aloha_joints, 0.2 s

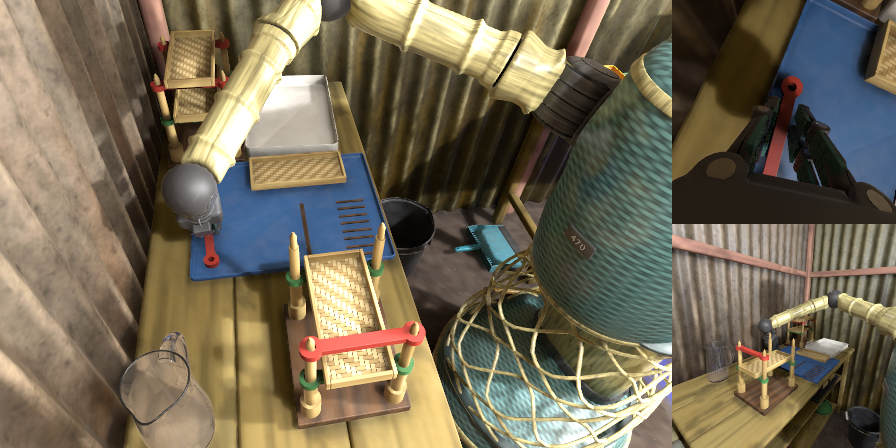R joints 110 46 55 96 84 92 144, 773 -400 35, -6 -49 -87, -99 12 0, 23. Torso joints 431. Camera 792 303 766, -28 -61 -74, -93 38 4
[1.913, 0.799, 0.958, 1.680, 1.469, 1.604, 2.510, 0.21, 0.431]

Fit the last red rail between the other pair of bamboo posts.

[1.913, 0.801, 0.957, 1.683, 1.467, 1.602, 2.513, 0.21, 0.431]
